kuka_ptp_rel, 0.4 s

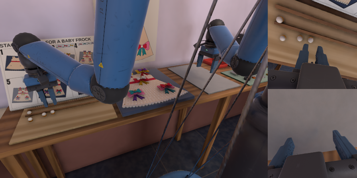R joints 26 0 112 0 -112 66, 391 -367 69, 0 0 -100, -100 3 0, 94. L joints 39 6 103 1 -109 -34, 382 459 60, 1 -2 -100, 9 -100 2, 21. Torso joints 747. Base. Camera -182 334 389, 80 -33 -50, -39 -92 -1

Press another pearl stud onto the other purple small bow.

R: PTP_REL {A1 -0.08, A2 -0.04, A3 0.09, A4 -0.03, A5 -0.03, A6 0.07}
L: PTP_REL {A1 0.71, A2 0.32, A3 -0.45, A4 0.02, A5 0.10, A6 -0.70}
